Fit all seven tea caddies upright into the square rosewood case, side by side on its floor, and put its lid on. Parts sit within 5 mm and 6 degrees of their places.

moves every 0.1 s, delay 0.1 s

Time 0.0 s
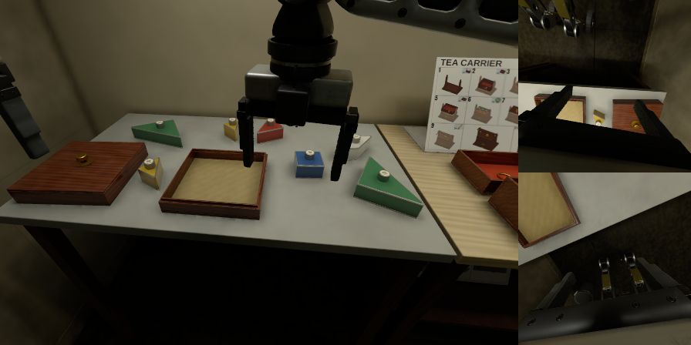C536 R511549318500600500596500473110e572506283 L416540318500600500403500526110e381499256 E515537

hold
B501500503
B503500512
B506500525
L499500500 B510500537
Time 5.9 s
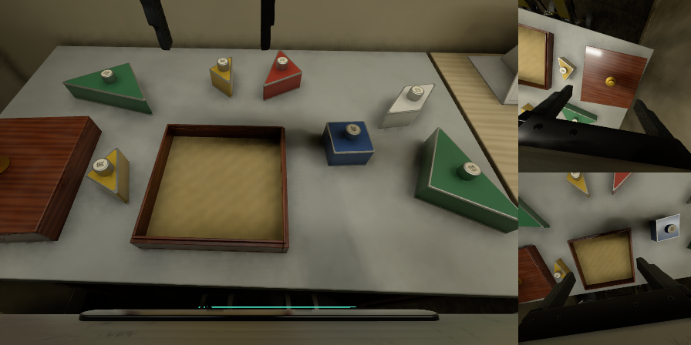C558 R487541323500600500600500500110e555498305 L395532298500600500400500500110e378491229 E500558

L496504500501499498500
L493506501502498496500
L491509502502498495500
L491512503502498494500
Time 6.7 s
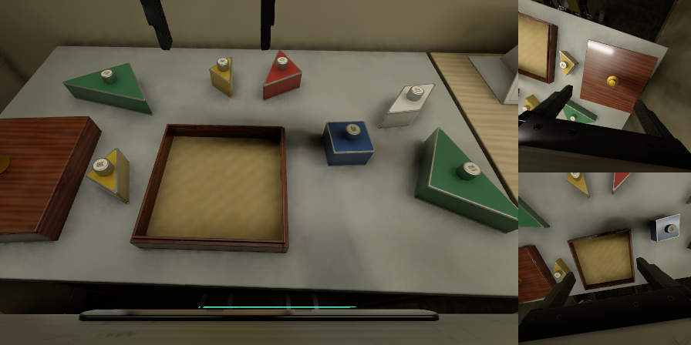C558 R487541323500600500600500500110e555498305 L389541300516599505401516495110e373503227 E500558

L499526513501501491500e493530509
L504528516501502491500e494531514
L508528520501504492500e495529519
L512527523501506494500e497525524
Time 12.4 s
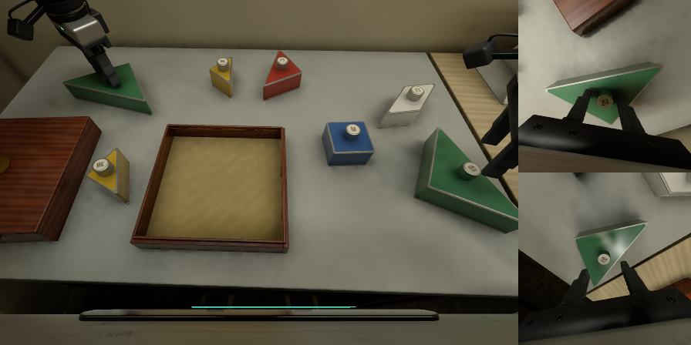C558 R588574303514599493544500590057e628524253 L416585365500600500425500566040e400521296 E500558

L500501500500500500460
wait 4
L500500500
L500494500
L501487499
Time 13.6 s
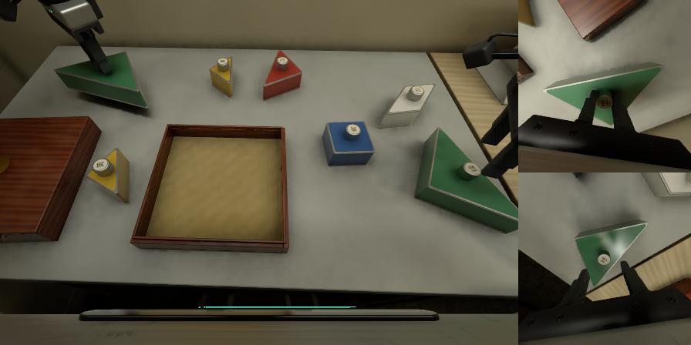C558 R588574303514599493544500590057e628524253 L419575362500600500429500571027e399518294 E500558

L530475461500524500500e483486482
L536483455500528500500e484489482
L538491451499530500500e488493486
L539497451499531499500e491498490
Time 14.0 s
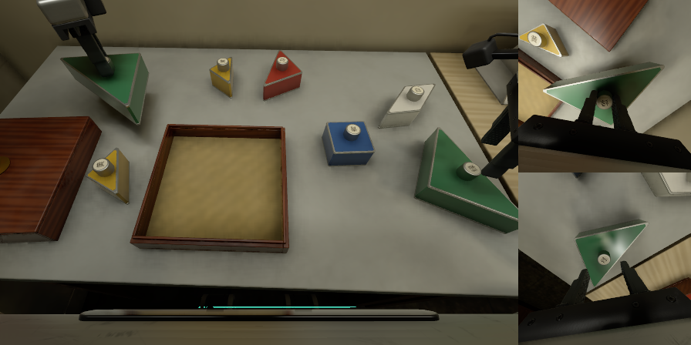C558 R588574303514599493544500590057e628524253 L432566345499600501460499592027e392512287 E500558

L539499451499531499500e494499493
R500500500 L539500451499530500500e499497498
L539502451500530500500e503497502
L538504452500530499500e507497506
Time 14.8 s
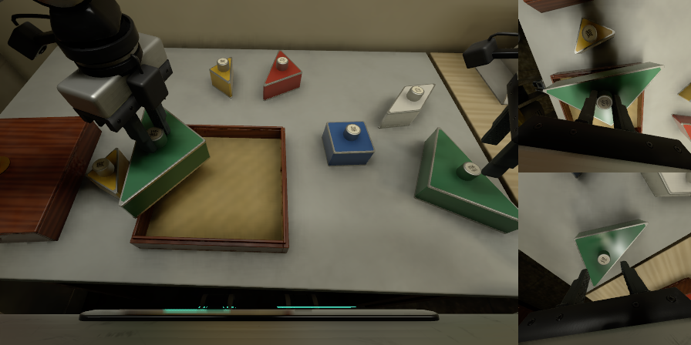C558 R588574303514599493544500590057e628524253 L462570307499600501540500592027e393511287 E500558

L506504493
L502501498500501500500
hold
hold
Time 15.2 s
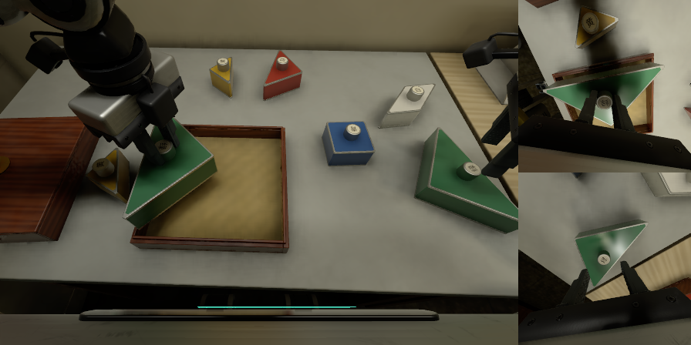C558 R588574303514599493544500590057e628524253 L464572305500600500545500590027e394512289 E500558

L500501500500501500500
L500504500
L500506500500501499500
L500507500
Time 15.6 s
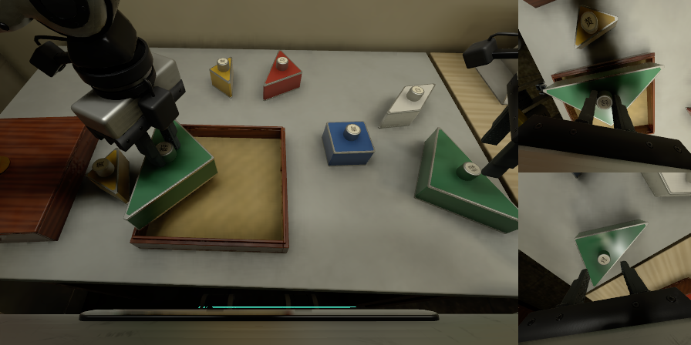C558 R588574303514599493544500590057e628524253 L464573305500600500546500589027e394512289 E500558

L500508499
L500509499
L499508500
L498507501
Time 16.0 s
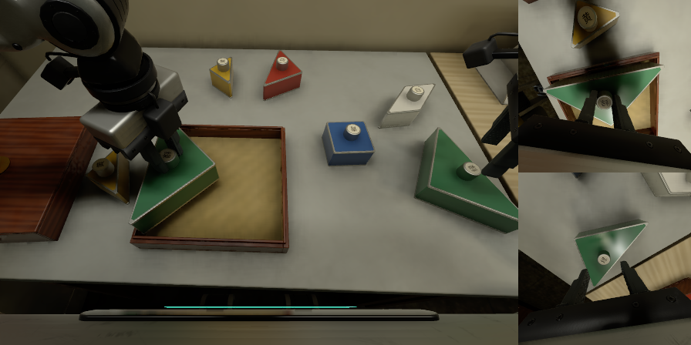C558 R588574303514599493544500590057e628524253 L464577304501600500546499589027e394514289 E500558

L498507501
L498507501
L498507500
L499506500
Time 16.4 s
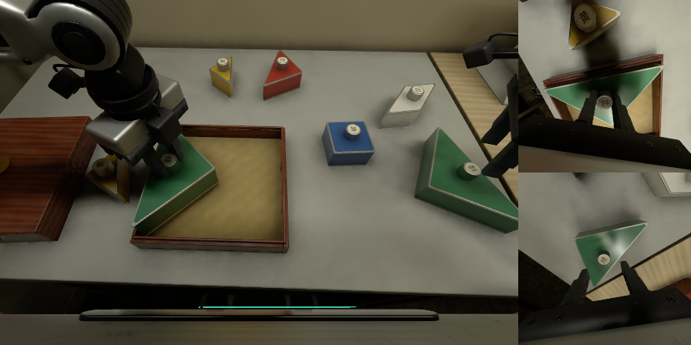C558 R588574303514599493544500590057e628524253 L463581305501600500546499589027e393516289 E500558

L500504500
L501502500
L500501500
hold
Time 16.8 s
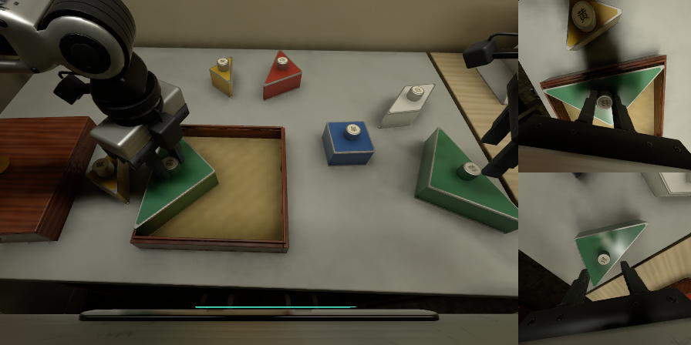C558 R588574303514599493544500590057e628524253 L463583305501600500546500589027e393518289 E500558

L500500500
hold
R500501500 L500501500500500500515
R500507500
R500514500
R500519500
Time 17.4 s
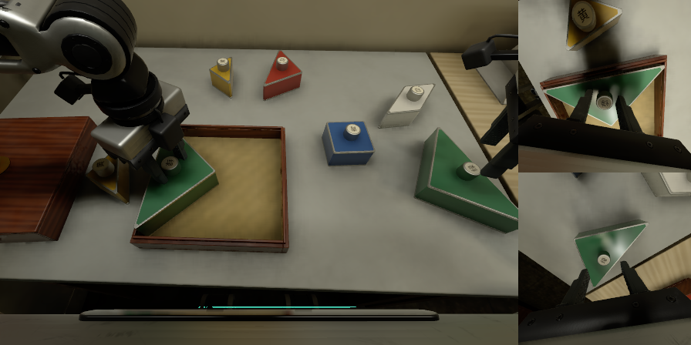C558 R588575304514599493544500590057e628524253 L463583305500600500546500589042e393518289 E500558

R500521500 L500499500
R500518500 L500494500
R500513500500500501484 L500488500
R500507500 L501482501e502487499
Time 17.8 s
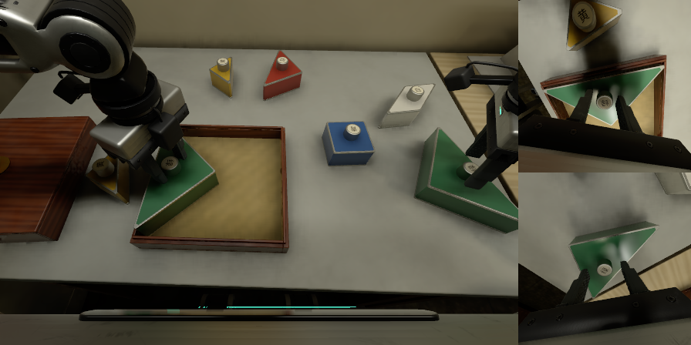C558 R588583303514599493544500590057e628526253 L463582305501600500546500589042e393517289 E500558

R500503500500500500460 L501480505e504487500
L503484515500501501500
L506490526501503502514
L509495540501504503500
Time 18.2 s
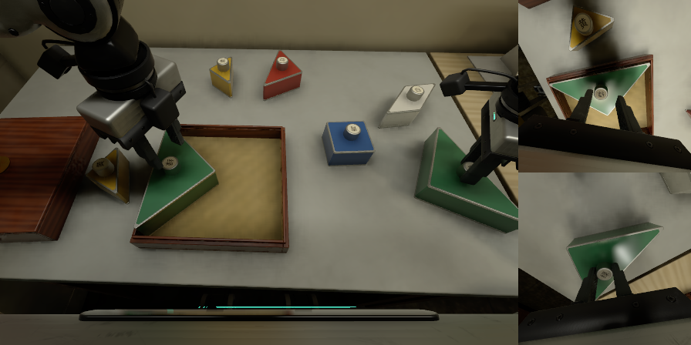C558 R588585304514599493544500590027e628526254 L464574308500600500546500589042e394513290 E500558

R500499500 L511499551502505503500
R500494500 L512501557502506503500e531498521
R499486500 L513500560502506503500
R494476499501503500500 L513499562503506503500
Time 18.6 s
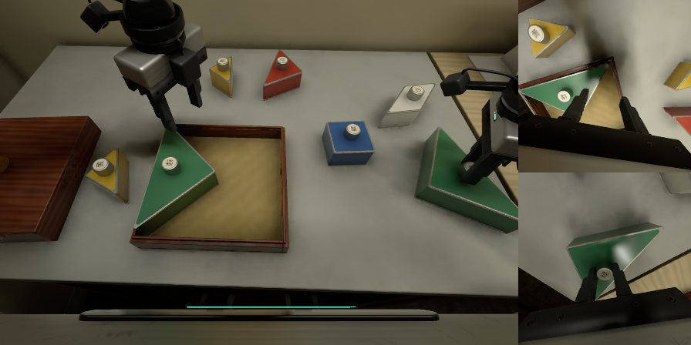C558 R588584303514599493544500590027e628526253 L468573328496600502553501585056e405512298 E500558

R487469498501507500500 L513501562503506503500
R475467496500513500500 L513501562504506503500
R463469494499518500500e491487528 L513501560504506503500e549504514
R452475492500524500500 L511501553503505503500
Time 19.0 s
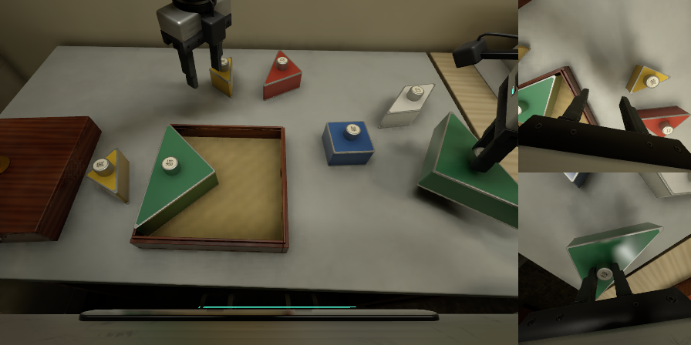C558 R584574303513599493551500586027e626524257 L473573352492600505559501581056e423514306 E500558

R443483491500530500500 L509501546503504503500
R438492489500532500500 L506501533503503502500
R437497490500532500500 L504501520
R437499489500533501500e466488542 L501500510502501500500
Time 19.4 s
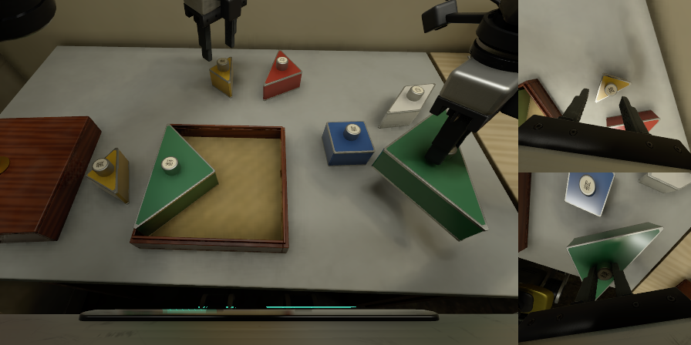C558 R562565299510599488580500560027e618519275 L478573373488599508565501576056e444518309 E500558

R436500489500533501500 L500501504
R437500489500533501500
R437499490500533501500
R437499490500533501500
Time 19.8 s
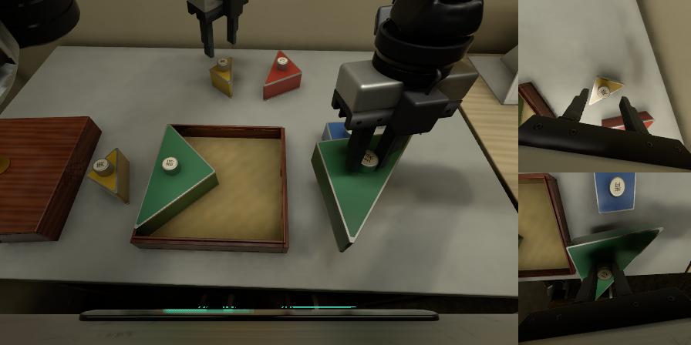C558 R535565294503599485599499516027e602514293 L479574377488599510566500575056e448519309 E500558

R436500490500533501500
R436501490500532501500e445488521
R438502490500532501500e445486515
R445504491500529501500e450490510
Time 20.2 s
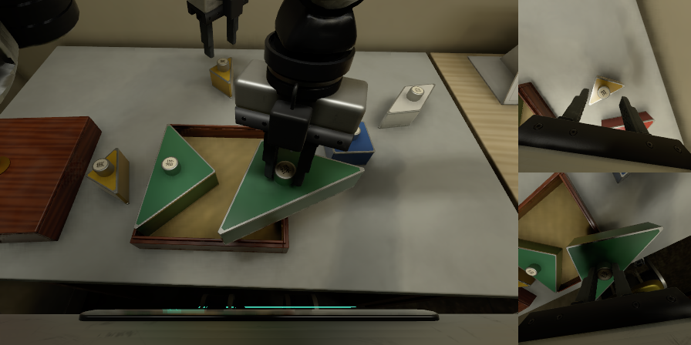C558 R504565289495599486592499462027e579510304 L479574377488599510566500576056e448518309 E500558

R454506493500524501500e457495506
R467506496500517501500e469498503
R479505498500511501500e481499501
R490503499e491499500
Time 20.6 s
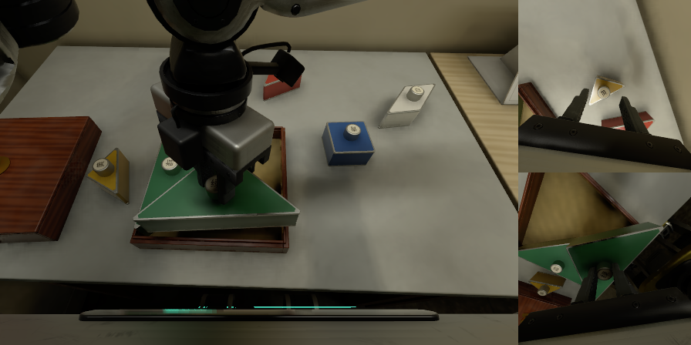C558 R485568286490599489573499432027e561507307 L479574377488599510566500576056e448518309 E500558

hold
R499499500
hold
hold
R500501501
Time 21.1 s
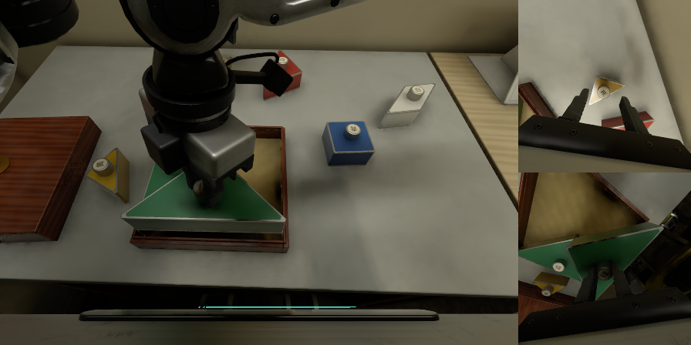C558 R482568286489599489570500429027e558506307 L479574377488599511566500576056e448518309 E500558

R499504501501501501500
R499506500
R500507499500500500500
R500508500
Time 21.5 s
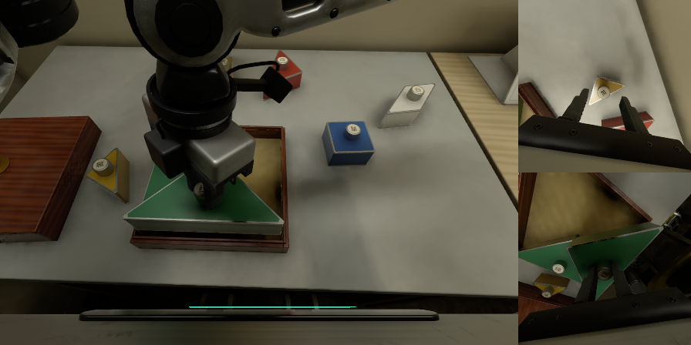C558 R482570286488599490569501428027e558507308 L479574377488599511566500576056e448518309 E500558

R500509501
R499510500
R498512499
R497514499
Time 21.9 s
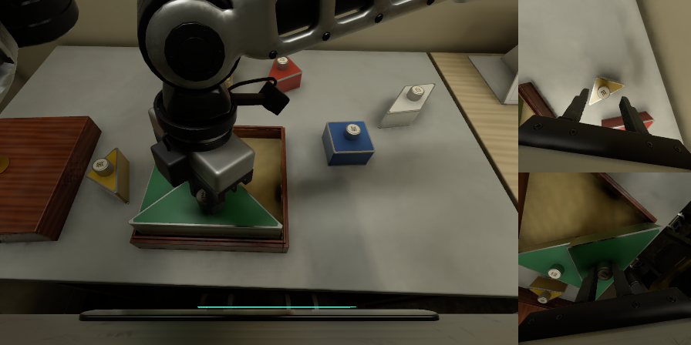C558 R482575286488599490570501428027e557509308 L479574377488599511566500576056e448518309 E500558

R497513498
R498510499
R500507500
R500505500
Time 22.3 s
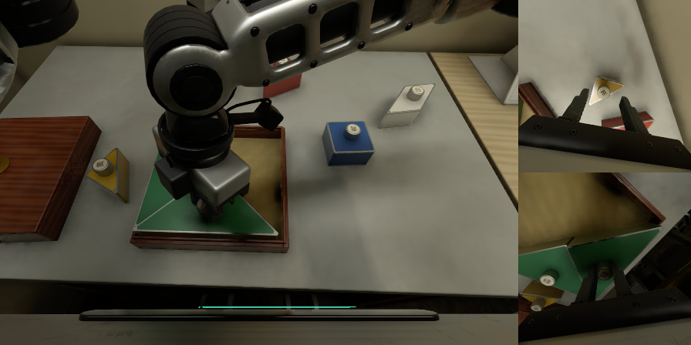C558 R481581285488599490570501428027e556513309 L479574377488599511566500576056e448518309 E500558

R500503500
R500501500
hold
hold
R500500500500500500515
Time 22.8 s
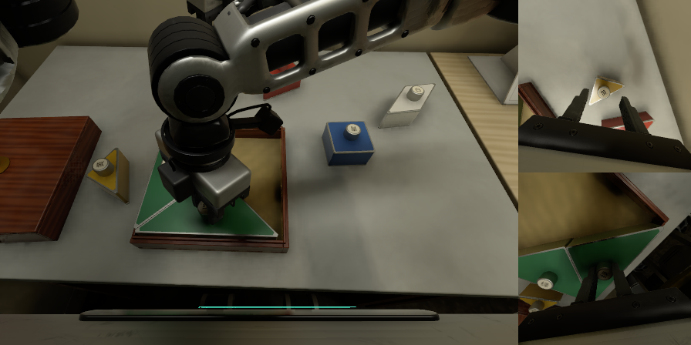C558 R481582285488599490570501428027e555514309 L479574377488599511566500576056e448518309 E500558

hold
hold
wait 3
R500498500 L500503500
R500492500 L500510500
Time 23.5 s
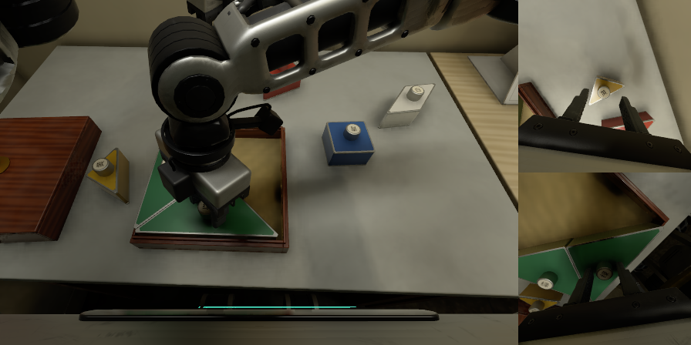C558 R481582286488599490570501428042e555514309 L479574377488599511566500576056e448518309 E500558

R500485500 L500517500
R501477501 L500520500
R505473504501502500500 L500519500
R512473510501504499500 L500515500500500501500
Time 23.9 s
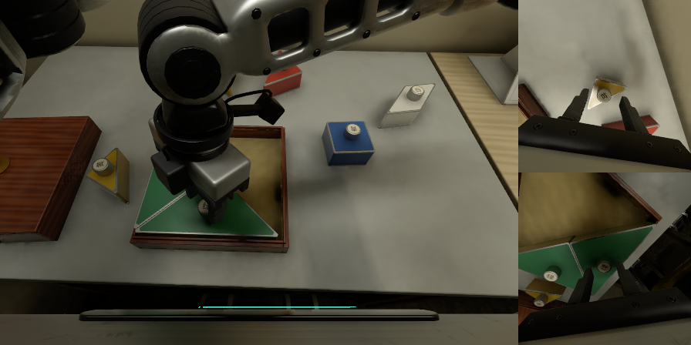C558 R481576286488599490570501428042e556511308 L479580377488599510566500576056e447522310 E500558

R522477517501507499514 L500510500500500501484
R531485525501511499500e535489493 L500506500
R538492530501514498500 L500502500500500500460
R544497534501515497500
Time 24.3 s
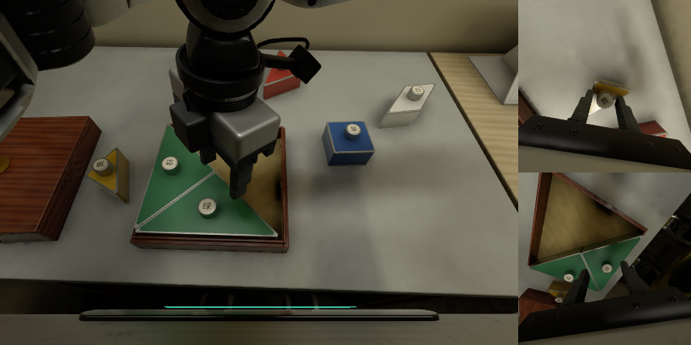C558 R488567291488599492563502423056e567505306 L479585377487599510565500576040e448524310 E500558

R547500537501516497500
R547500537501516497500
R547500537501516497500 L500497500
R547500537501516497500 L500491500
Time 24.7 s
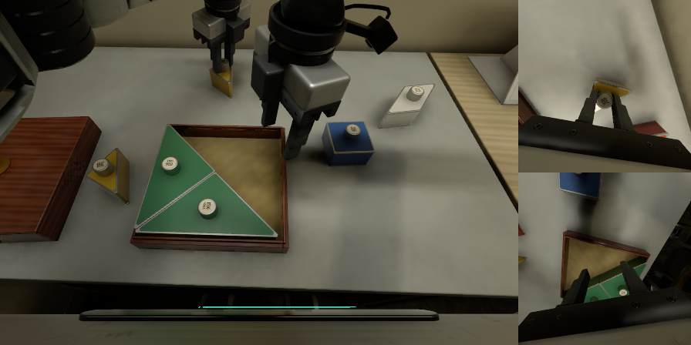C558 R509566308491600497541501409056e586506301 L479585377487599510565500576027e448525310 E500558

R547500537501516497500e526501484 L501483498
R547500537501516496500 L502475492
R547500536501516496500 L505469484e483477498
R546500536500516497500 L508467472500501500500e476473497
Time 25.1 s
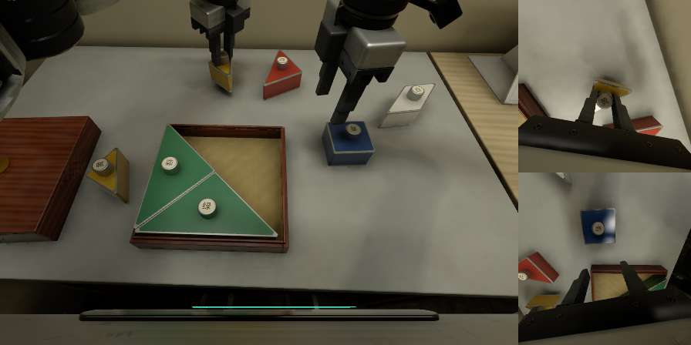C558 R530566324495600499518500402056e598507294 L479578375487599510565500576027e446521310 E500558

R543500533500515497500 L512471460499501500500e472475494
R536500528500513497500 L514479450
R528500522501510498500 L516487443499501500500
R518500515501506499500 L517494441
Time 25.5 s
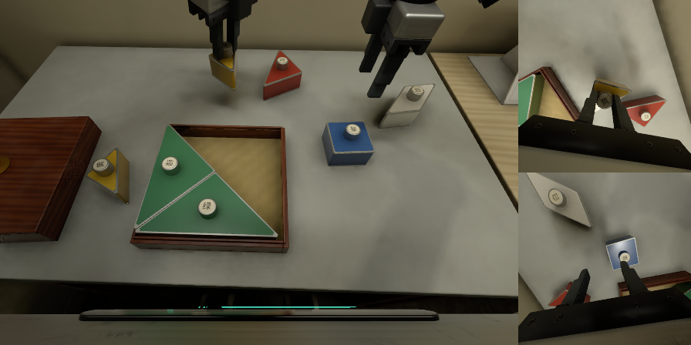C558 R547566337498600500498500400056e603509290 L483567362488599511566500575027e435510308 E500558

R510500508500503499500 L517498441499501500500e490491496
L517500441e495492497
L518501440499501499500e500492498
L518500440e505492499
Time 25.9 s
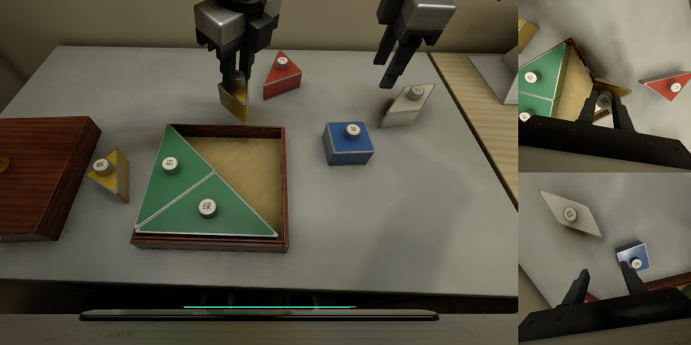C558 R554566343500600500489500401056e603509290 L491565334488599511568500574027e429506306 E500558

L518501440499501500500e511492500
R500500500 L518502441
L517504445499501500500
L515506453
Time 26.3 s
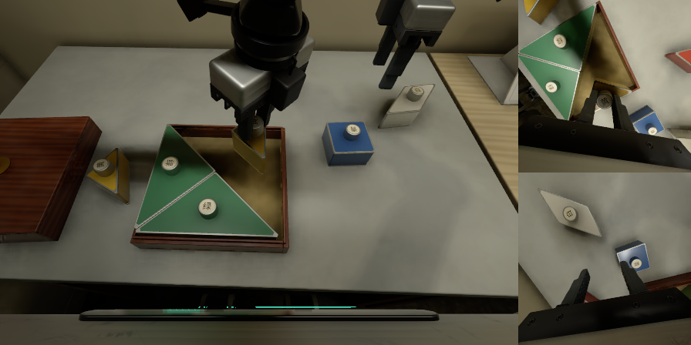C558 R554566343500600500490500401056e603509290 L497566311488599511569500573027e433503306 E500558

L511507463
L507506476
L504504487
L502502495
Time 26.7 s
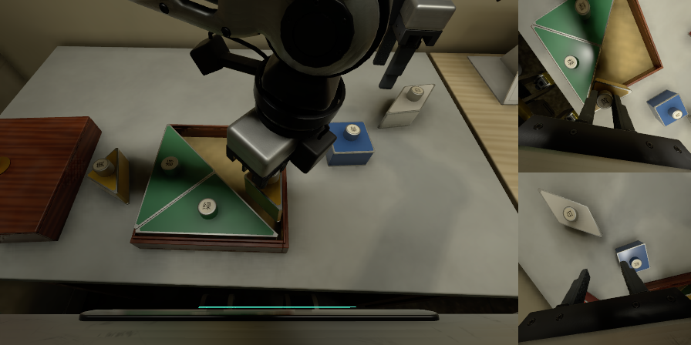C558 R554566343500600500490500401056e603509290 L503568292488599511569500572027e441503306 E500558

hold
hold
L501503500
L501506500501500499500
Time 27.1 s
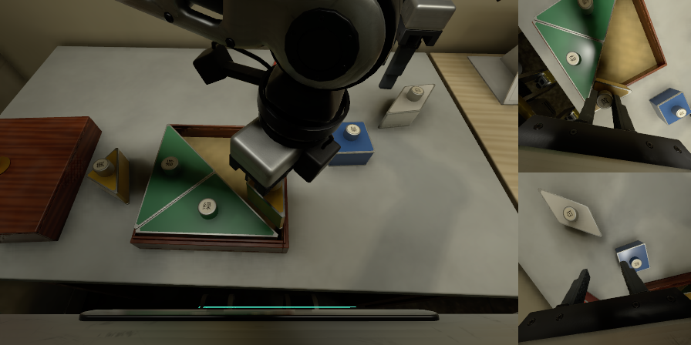C558 R554566343500600500490500401056e603509290 L504569291489599511569500572027e442503307 E500558

L500507500
L500507500e501500500
L500509500
L500510500
